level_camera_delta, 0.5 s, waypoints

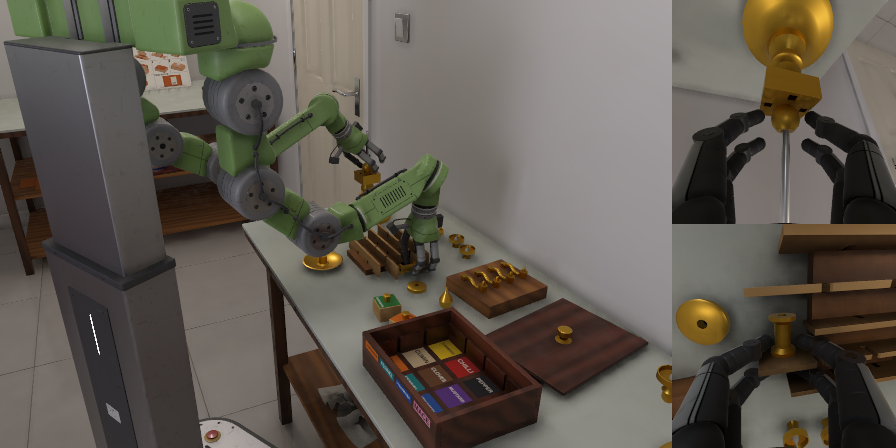R 186 696 1262, -4 99 14, -35 -14 93, 25, tips 19 -20 147, 18 21 147, -18 20 147, -18 -20 146. L 88 545 1614, 51 74 43, -64 0 76, 44, tips 18 30 147, 18 -30 147, -18 -30 147, -18 30 146. Base. Camera 1495, -1 42 91, 100 2 0

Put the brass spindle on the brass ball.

R500500500500500500475t500518494i500489496m500500500r500500500 L500500500t500500500i500500500m500501500r500500500 B500500500
